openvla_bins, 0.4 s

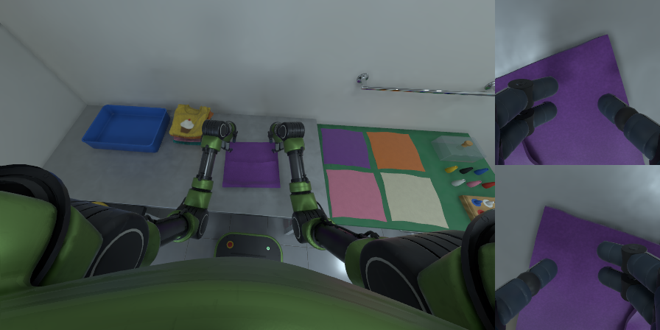R 133 -103 884, -4 39 92, 38 86 -34, 32, tips 0 -25 145, 12 24 147, -12 24 147. L -83 -107 885, 5 39 92, 46 -83 33, 32, tips 0 25 145, 12 -24 146, -12 -24 147. Base. Head 5 62. Camera 784, 0 -47 -88

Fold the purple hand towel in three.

133 123 140 116 136 135 66 128 128 128 128 128 128 128 128 128 124 123 140 118 116 119 65 128 128 128 128 128 128 128 128 128 128 128 128 128 128
